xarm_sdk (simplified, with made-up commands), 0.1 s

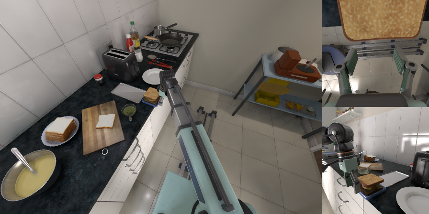R 543 417 39, 10 13 -99, 100 -1 10, 70. Base. Camera 24 201 669, 57 25 -78, 41 -91 0
arm.set_servo_cartesian([543.4, 416.6, 38.8, 174.3, -7.5, 90.1])
arm.set_gripper_position(619)
base.move(0.0, 0.0, 0.0)

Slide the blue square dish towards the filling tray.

arm.set_servo_cartesian([550.5, 416.0, 34.6, 180.1, -7.9, 89.3])
base.move(-0.1, 0.0, 0.0)
